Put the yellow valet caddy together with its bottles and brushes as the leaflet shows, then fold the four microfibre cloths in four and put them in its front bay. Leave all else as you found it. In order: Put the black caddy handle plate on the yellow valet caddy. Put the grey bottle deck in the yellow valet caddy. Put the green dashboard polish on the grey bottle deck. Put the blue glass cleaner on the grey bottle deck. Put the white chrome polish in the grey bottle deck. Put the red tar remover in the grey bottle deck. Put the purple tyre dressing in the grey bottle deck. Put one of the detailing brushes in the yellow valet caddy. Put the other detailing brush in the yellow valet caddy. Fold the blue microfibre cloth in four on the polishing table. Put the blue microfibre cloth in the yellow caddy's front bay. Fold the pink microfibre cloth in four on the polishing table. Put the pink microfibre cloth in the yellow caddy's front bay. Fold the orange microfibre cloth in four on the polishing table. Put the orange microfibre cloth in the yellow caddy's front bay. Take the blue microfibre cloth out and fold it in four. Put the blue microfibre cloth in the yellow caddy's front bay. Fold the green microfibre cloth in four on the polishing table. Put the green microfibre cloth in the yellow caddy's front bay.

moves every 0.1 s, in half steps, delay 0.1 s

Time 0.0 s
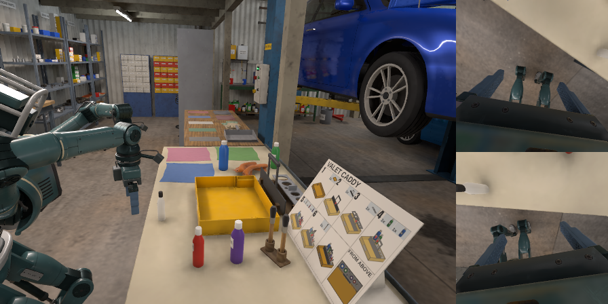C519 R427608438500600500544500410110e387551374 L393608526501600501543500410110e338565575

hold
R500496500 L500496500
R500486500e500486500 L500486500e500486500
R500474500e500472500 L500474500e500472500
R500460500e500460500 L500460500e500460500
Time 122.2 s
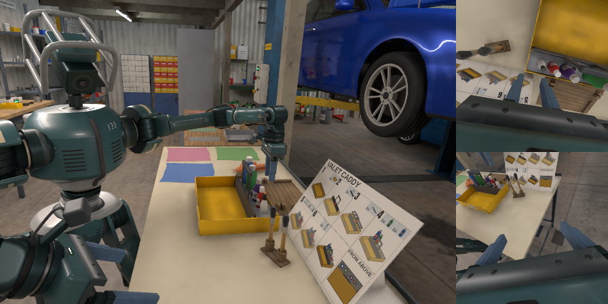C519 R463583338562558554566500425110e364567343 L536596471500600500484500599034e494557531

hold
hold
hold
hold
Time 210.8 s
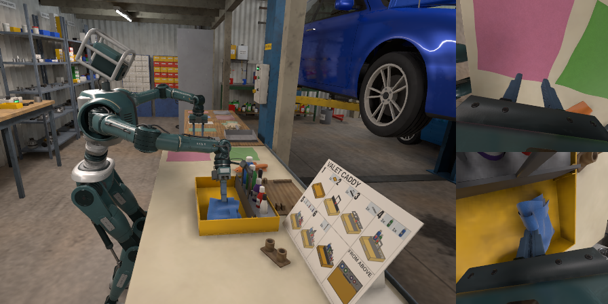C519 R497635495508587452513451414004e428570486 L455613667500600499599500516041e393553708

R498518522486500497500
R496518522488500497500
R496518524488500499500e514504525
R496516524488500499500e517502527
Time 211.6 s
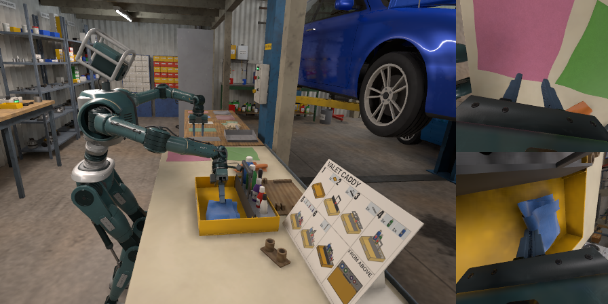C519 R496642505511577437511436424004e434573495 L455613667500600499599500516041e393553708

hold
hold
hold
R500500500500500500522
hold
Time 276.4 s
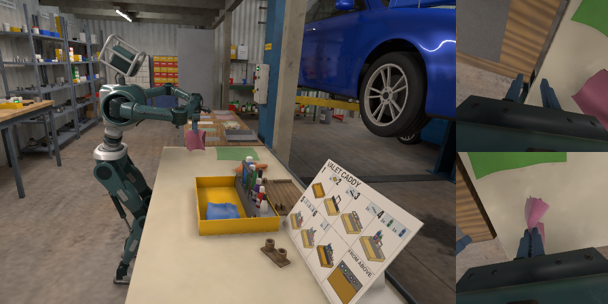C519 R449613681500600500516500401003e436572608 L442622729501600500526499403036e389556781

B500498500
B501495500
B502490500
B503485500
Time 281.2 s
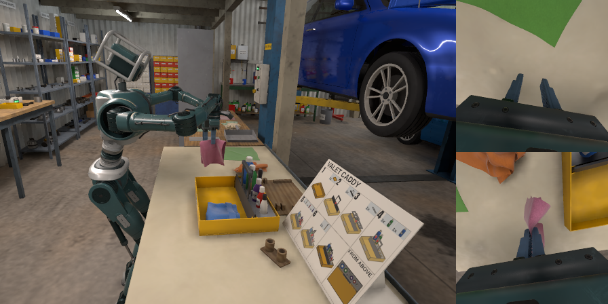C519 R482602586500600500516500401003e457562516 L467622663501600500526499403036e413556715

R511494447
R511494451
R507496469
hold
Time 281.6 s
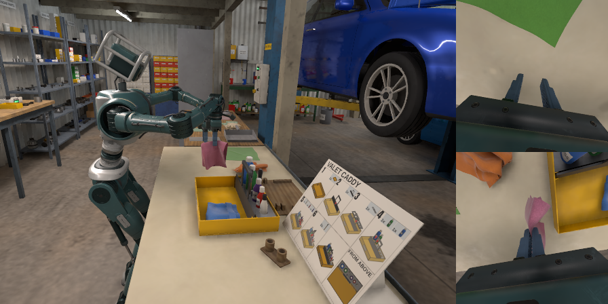C519 R484601575500600500516500401003e453562508 L467622663501600500526499403036e413557715

hold
hold
hold
hold
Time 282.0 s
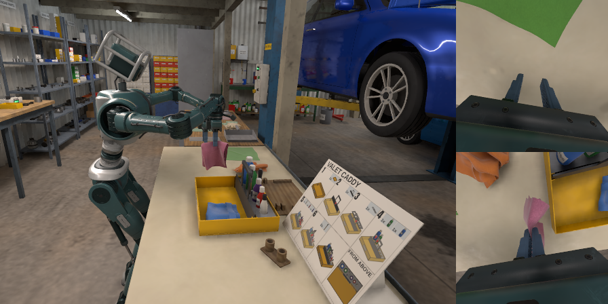C519 R484601574500600500516500401003e453562507 L467622663501600500526499403036e413557715

hold
hold
hold
hold
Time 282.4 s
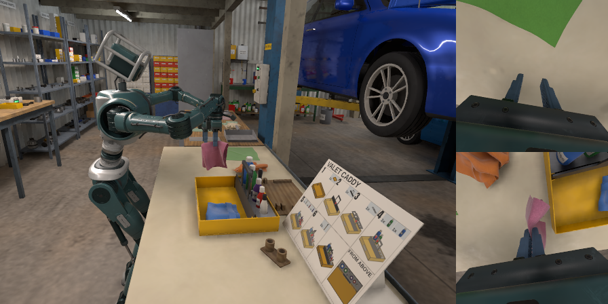C519 R484601574500600500516500401003e453562507 L467622663501600500526499403036e413557715

hold
hold
hold
hold
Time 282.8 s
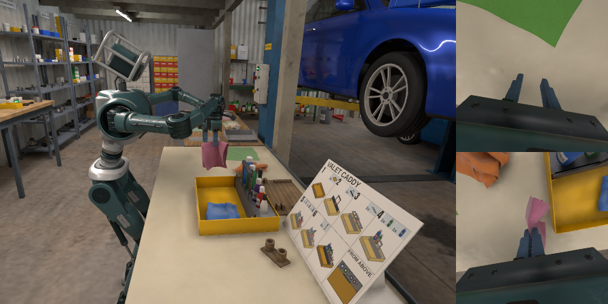C519 R484601574500600500516500401003e453562507 L467622663501600500526499403036e413557715

hold
hold
hold
hold
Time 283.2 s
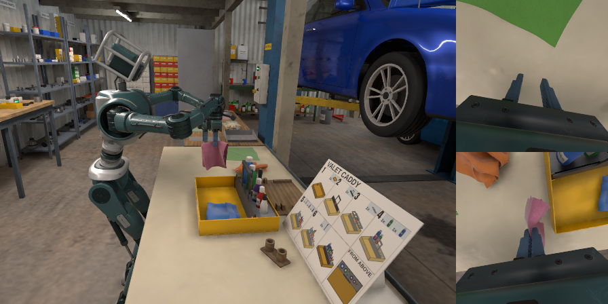C519 R484601574500600500516500401003e453562507 L467622663501600500526499403036e413557715

hold
hold
hold
hold
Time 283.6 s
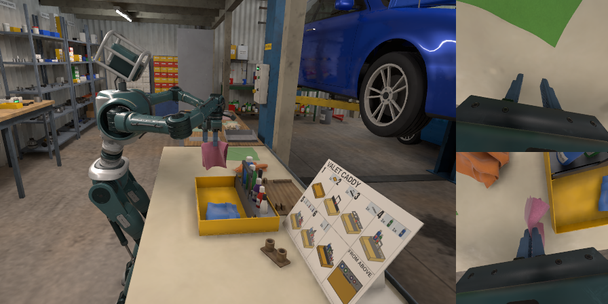C519 R484601574500600500516500401003e453562507 L467622663501600500526499403036e413557715

hold
hold
hold
hold
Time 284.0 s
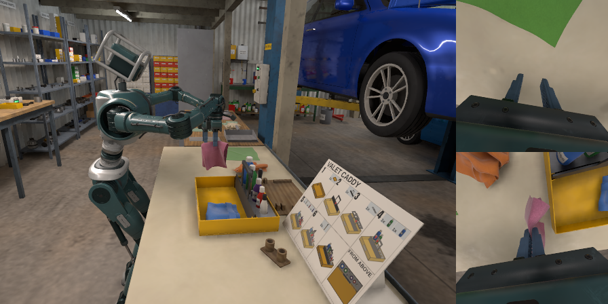C519 R484601574500600500516500401003e453562507 L467622663501600500526499403036e413557715

hold
hold
hold
hold
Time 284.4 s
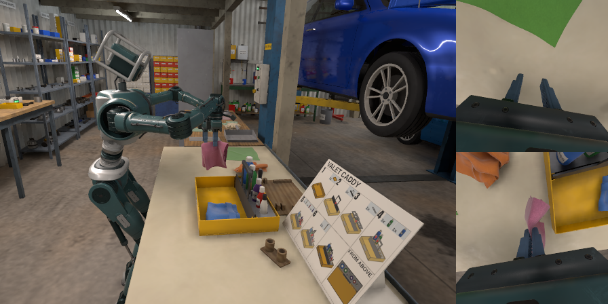C519 R484601574500600500516500401003e453562507 L467622663501600500526499403036e413557715

hold
hold
R502502484
R507502465
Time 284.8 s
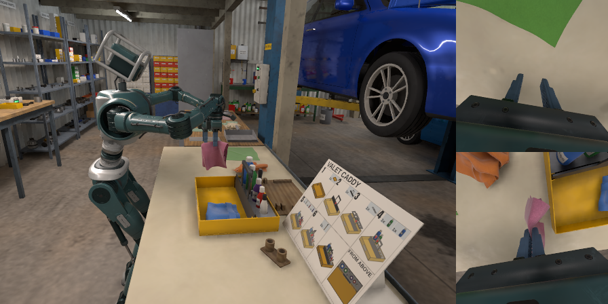C519 R484601574500600500516500401003e453562507 L467622663501600500526499403036e413557715

R508502455
R508500455
R506502457
R508502457
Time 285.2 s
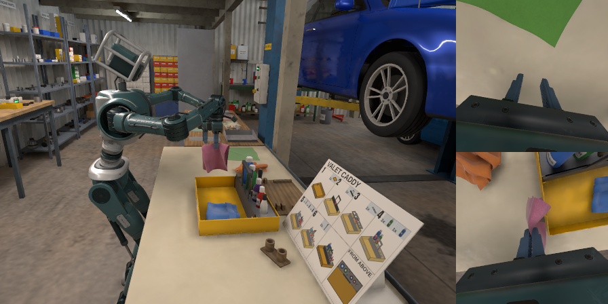C519 R486601566500600500516500401003e450563502 L467622663501600500526499403036e413557715

R508504457
R508506459e481498472
R506514461
R505522465
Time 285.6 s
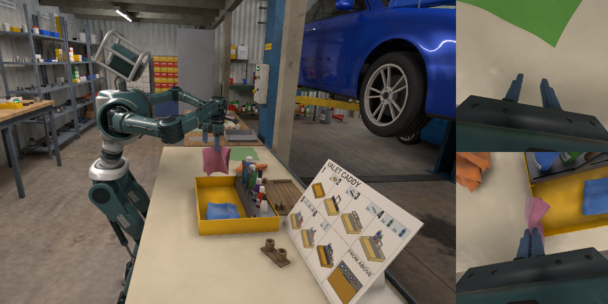C519 R487602557500600500516500401003e446564496 L467622663501600500526499403036e413556715

R503530472
R504532478
R504538484
R503542490
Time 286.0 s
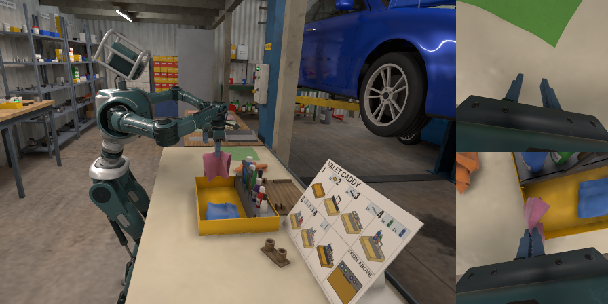C519 R488607551500600500516500401003e443566492 L467622663501600500526499403036e413556715

R501542494
R501540494
R500526496
hold
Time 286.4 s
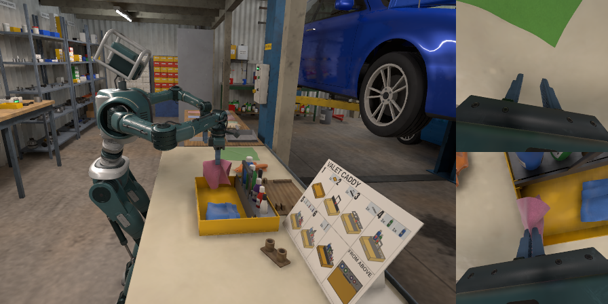C519 R488616549500600500516500401003e442569491 L467622663501600500526499403036e413556715

R500500500
hold
hold
hold
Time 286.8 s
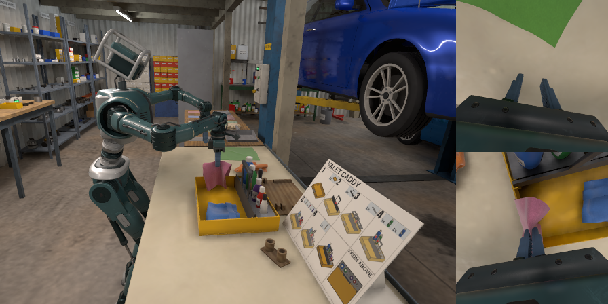C519 R488617549500600500516500401003e442570490 L467622663501600500526499403036e413556715

hold
hold
R503506488
R504512478502498500500
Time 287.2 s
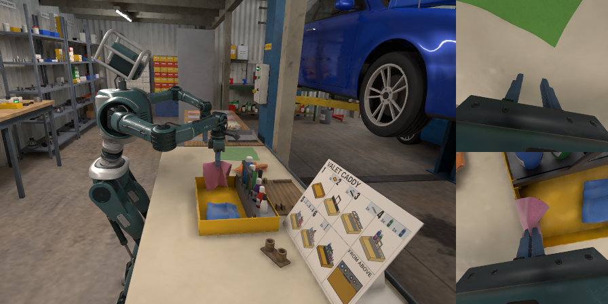C519 R488617549500600500516500401003e442570490 L467622663501600500526499403036e413556715

R503516472
R503516472504500502500
R506516473506500501500
R506516473508500501500
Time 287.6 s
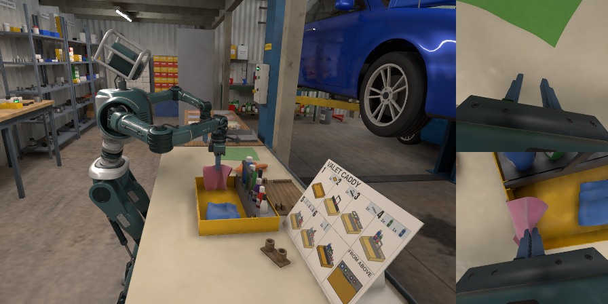C519 R489620543500600501517501401003e439571487 L467622663501600500526499403036e413556715

R506516473508500501500
R506516473508500501500
R504518478512500503500
R504520478514500503500
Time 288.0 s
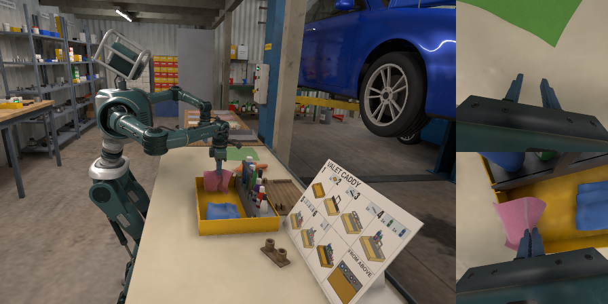C519 R490624538499600507517507402003e435572484 L467622663501600500526499403036e413556715

R504520478516500502500
R504518480516500502500
R504518480516502502500
R504518478516500502500
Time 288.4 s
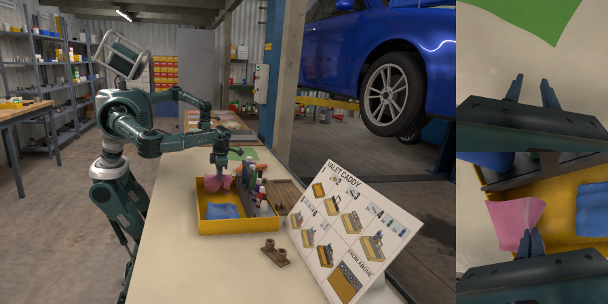C519 R491628533497598518517519403003e431573481 L467622663501600500526499403036e413556715

R504520478518500502500
R504520480520500502500
R504520480520500504500
R504518480520500504500
